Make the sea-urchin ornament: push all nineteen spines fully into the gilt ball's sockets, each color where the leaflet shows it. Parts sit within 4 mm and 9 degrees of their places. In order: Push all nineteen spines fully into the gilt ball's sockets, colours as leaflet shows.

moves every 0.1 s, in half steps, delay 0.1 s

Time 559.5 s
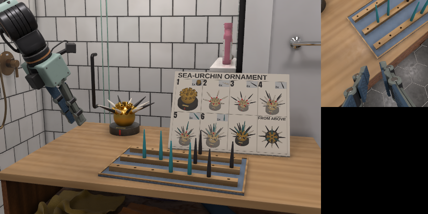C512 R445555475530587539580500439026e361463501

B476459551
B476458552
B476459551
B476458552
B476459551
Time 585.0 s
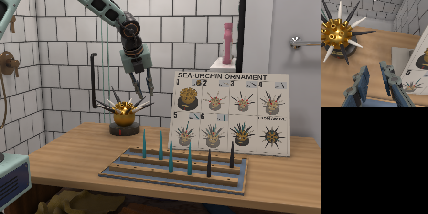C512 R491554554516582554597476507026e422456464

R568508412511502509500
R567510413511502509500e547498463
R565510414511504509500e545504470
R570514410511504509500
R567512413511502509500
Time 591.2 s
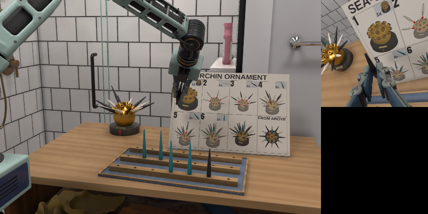C512 R514550545491571570595526486011e447467461

R436486596496506514500
R437490597494506514500
R440494595494504514500
R437496597496504514500
R440504597495506512500
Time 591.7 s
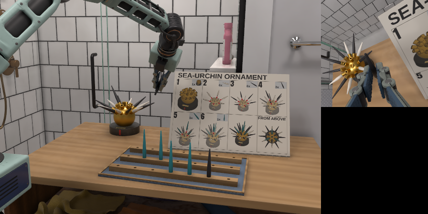C512 R497547570485573567590538480011e441471472

R440512597495506512500e480542556
R444524593497506511500
R449532589498504507500
R459538577498502504500
R468542561
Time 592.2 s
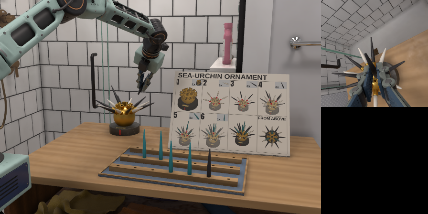C512 R482554594481575563586544474011e438485486

R479538543
R487528528
R495514512
hold
hold
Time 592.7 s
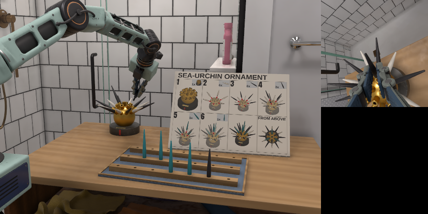C512 R479560601481574564586544474011e438492490

hold
hold
R497506500
R492510500500500503500
R489514499
R493514498
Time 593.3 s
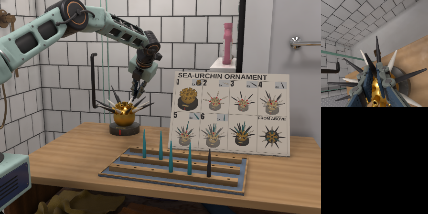C512 R477562601480574564585545474011e437491490

R492516497
R492516497
R489518497
R492514497
R494508497
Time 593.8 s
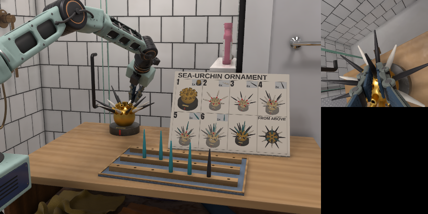C512 R475566600480574564585546474011e436490490

hold
hold
R499502499497500500510
R499502499499500499509
R499502499500500500500
hold
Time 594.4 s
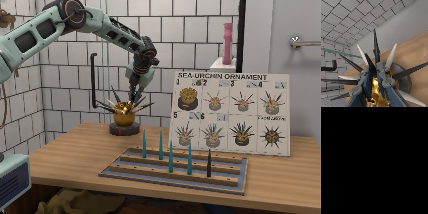C512 R475566600481574564585545474011e436490490

hold
hold
R500500500
hold
R503494494
R506482486
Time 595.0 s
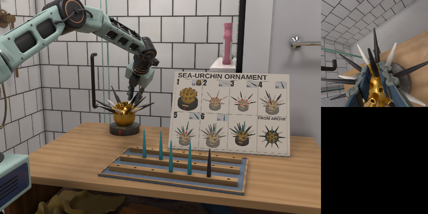C512 R475567600480574564585545474020e436490490

R513472470501500501506
R519466453500500500500
R527466435496500498500
R536466417490500498500e496454469
R542472406486500496500e494460470
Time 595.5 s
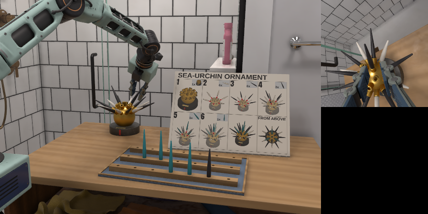C512 R480559588481575563585544473026e436478482

R543478405483498496500e499468472
R545486400479498495500
R546492399479500495500
R548496398479500495500
R548500398479498495500
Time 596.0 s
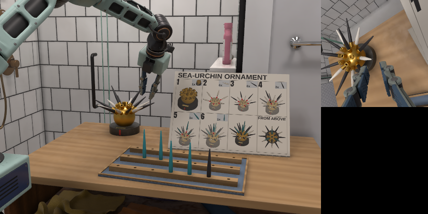C512 R492554561485585551587535467026e436470475

R548506401479498495500
R548508398478500493500
R546508399478500493500
R546510399479500495500
R546514399479498495500e512502495
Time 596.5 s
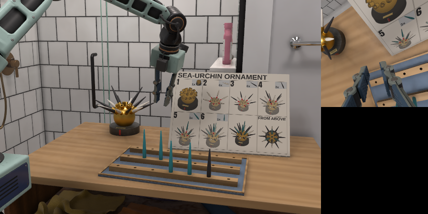C512 R505556534490594534589523462026e439468470

R548514401479498495500
R546514402479500495500
R548516398478500493500
R545516400478500493500
R546516399479500495500
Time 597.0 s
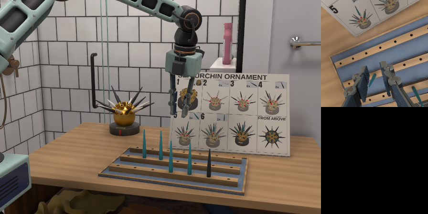C512 R518560507495599516590511459026e442468468

R546516402482498495500
R546514402482500495500
R540514410486500496500e519512494
R535512420492500497500
R527510438
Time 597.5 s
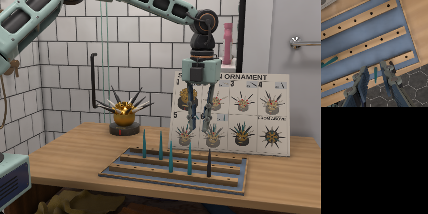C512 R530564482499600501591501458026e449471465

R521506454
R514504474
R506502492
hold
hold
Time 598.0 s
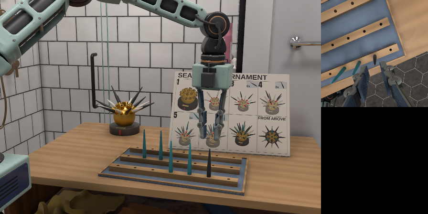C512 R534565473500600501591501458026e451471463

hold
R499514499
R499530499
R499552499499500501500
R500566497
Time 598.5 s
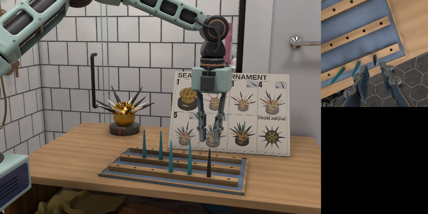C512 R534570473500600500591500458026e452473464

R500570497
R499568499
R499558501
R499548499499500499494e508520515
R500534497e505516512
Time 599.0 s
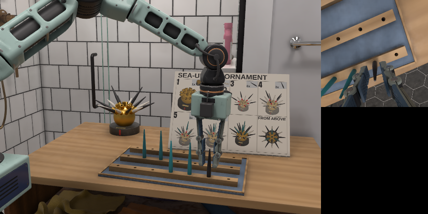C512 R534587473499600500591501458026e456480466

R500522500e504510504
R500512500e501506501
hold
hold
R500498500500500500480
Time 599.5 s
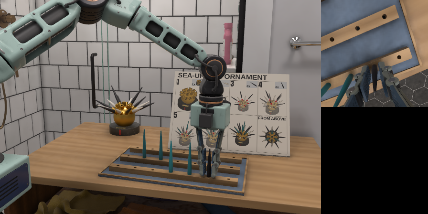C512 R534592473500600499591500458020e457481467

hold
hold
hold
hold
hold
R500484500
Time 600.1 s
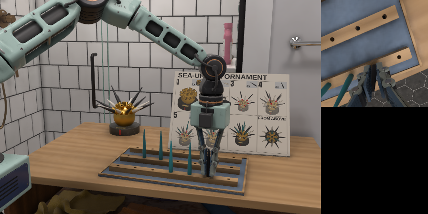C512 R534591473500600499591500458011e457481467

R500466500
R501444501
R498428504
R489412518
R477406534501500501500
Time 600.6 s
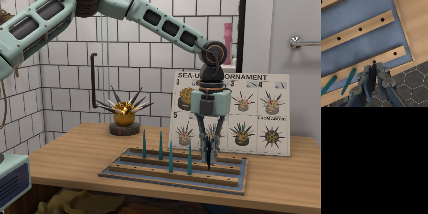C512 R534580473500600499591500458011e454476465

R465414553503500500500
R454428568504500499500e447464510
R443444581509500498500e443466511
R439458585511500498500
R437466589514498498500
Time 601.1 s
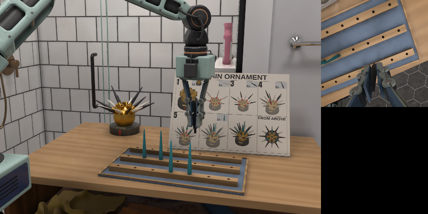C512 R522558490502600505591500458011e437464466

R439472590514498498500
R436478593517500498500
R436482590516500497500
R434486591516498497500
R436490593516498497500
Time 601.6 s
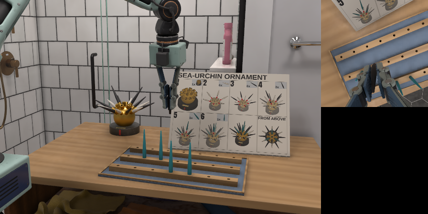C512 R504552514505598518591503459011e425457465

R436492596516498497500
R436494593516498497500e460492509
R436494593516500497500e461496511
R436496593514500495500
R436498596514498495500
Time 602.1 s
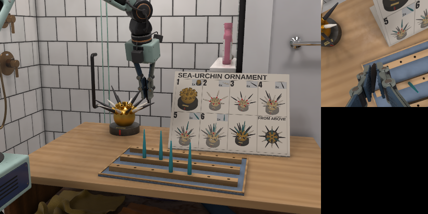C512 R486550539507594532592506461011e415456467

R437502594516498497500
R438506596516498497500
R441508596516500497500
R444514596513500496500
R448520592510498496500
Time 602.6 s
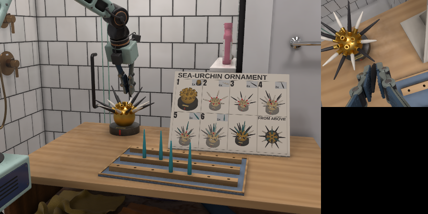C512 R469551565510589544592508462011e408459473

R460530581507498496500
R472534568504500499500
R486534547
R497530527
R502518511
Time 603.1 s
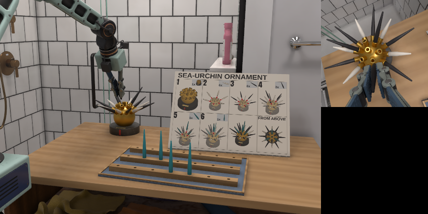C512 R461559583512588547593508463011e407468483

hold
hold
hold
R499510501501498501500
R498518504503498503500
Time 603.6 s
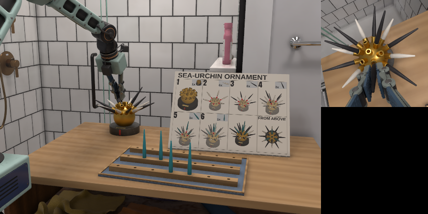C512 R461561584511587548593508464011e408469484

R501518504
R501510504
R500508506
R500508506
R503512506
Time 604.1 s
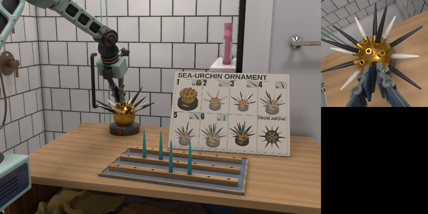C512 R461565586510587549593509464011e409470485

R503516506
R502516509
R502514509e499512511
R500508506e498510510
R499504501e498504504
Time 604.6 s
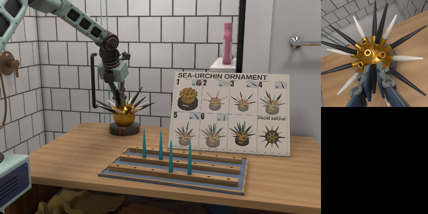C512 R462568588510587549593510464011e409473487

hold
hold
R499504501499498501510
hold
hold
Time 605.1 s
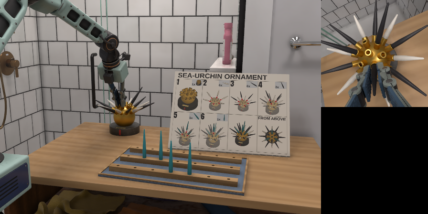C512 R461569588509587548593510465021e410474488

hold
R500490494
R499476487501502499500
R496456477501502499505
R492440467
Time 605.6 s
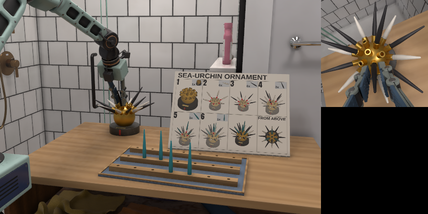C512 R461564585510587549593509464023e408469484

R494430454
R499424439496502501500
R510430424491504502500
R523448406486506505500
R535476398483508505500
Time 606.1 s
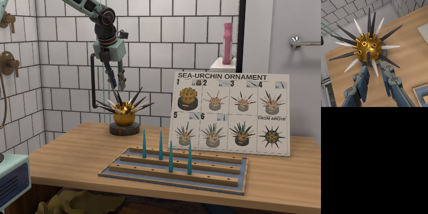C512 R463546567510589544592509461026e405456470

R541500396483508505500e501480472
R541520396481508503500
R542530395481508503500
R545538395481510503500
R542540397481510503500
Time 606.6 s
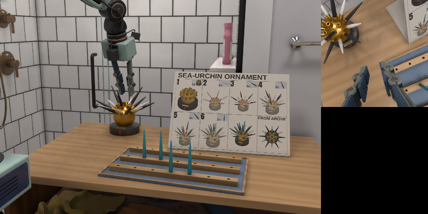C512 R474551539510595530588505453026e407452463

R539544400481508503500
R539544403481508503500
R536540411486508502500
R531536421490506501500
R525528435
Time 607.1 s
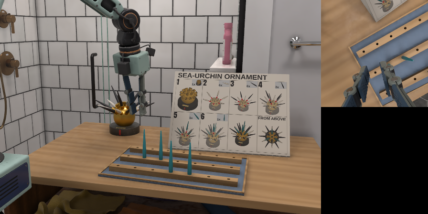C512 R484562514509598516585501447026e412452462

R519520453
R511512471
hold
hold
hold
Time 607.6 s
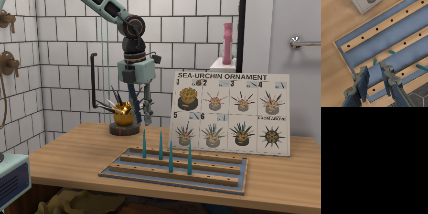C512 R487565507509598516584500447026e414452460

R500502500
R500504500
R500514500499500501500
R500530500e503514521
R501552501499500501500
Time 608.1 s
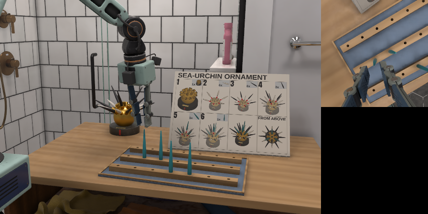C512 R487568507509598515584500446026e415453463

R500566503
R501572501
R503570503
R503558503
R501548501500500500494
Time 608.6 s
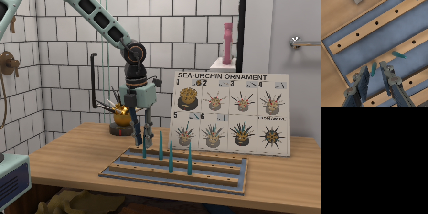C512 R487586508508599514585501447026e421460471

R501534501
R500524503
hold
hold
hold
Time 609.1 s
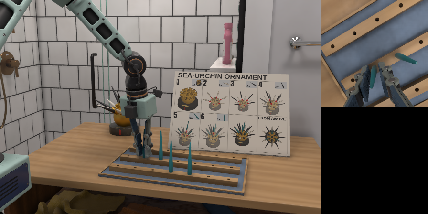C512 R487591509508599514585501447020e423463473

R500500500500500500480
hold
hold
hold
hold
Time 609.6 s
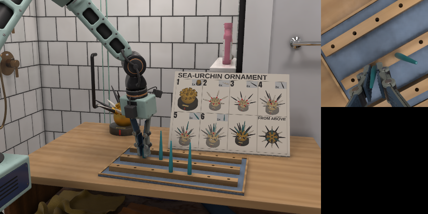C512 R487591509508599514585501447011e423463473

hold
R500486500
R500470500
R500450500
R500438506
R497432530
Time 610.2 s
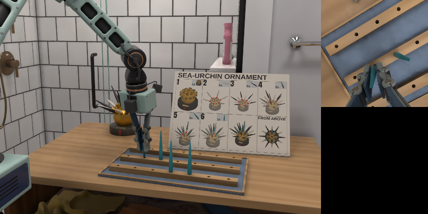C512 R487584509509599514584501446011e420459469

R494430556503502503500
R492438577507504507500e487504512
R491448589512506513500
R491456597515506516500
R491462597516508518500
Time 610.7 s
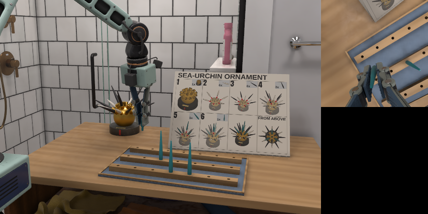C512 R485567527502598519582509444011e418460472

R491464600517508519500
R489466601517508519500
R490470603517508519500
R489474601517508519500
R486478604517508519500
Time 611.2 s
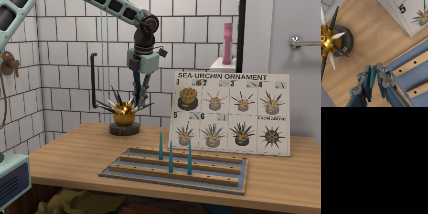C512 R482557553487594532574531441011e427469479

R485482605517508519500e529552533
R483494601515506516500
R482506597513506515500
R482520581
R484530560506502503500
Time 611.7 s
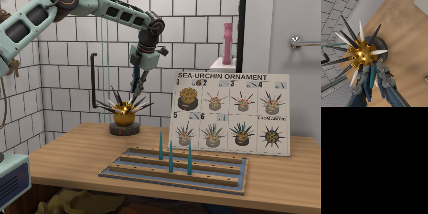C512 R477555580475587544565548441011e435485488

R485532543
R492526524
R495514510
hold
R500500500
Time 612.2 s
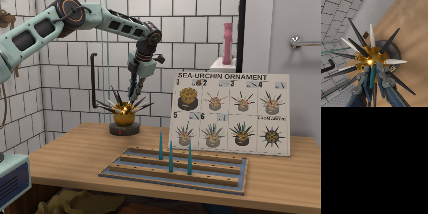C512 R474561588475586545564550442011e435491491

hold
R500502500
R499506501
R496510504
R494514508
R493514507
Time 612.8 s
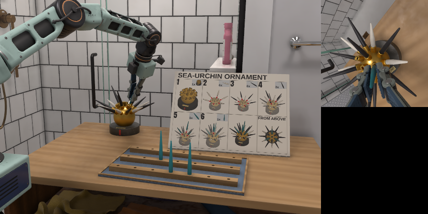C512 R474563589475586545564550442011e435492491

R494514505
R494516505
R494516505
R494516505
hold
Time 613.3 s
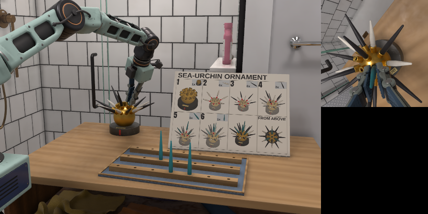C512 R472567590475586545564550442011e434493492

hold
R499506501499500501510
R499506501499500501509
R500504503
hold
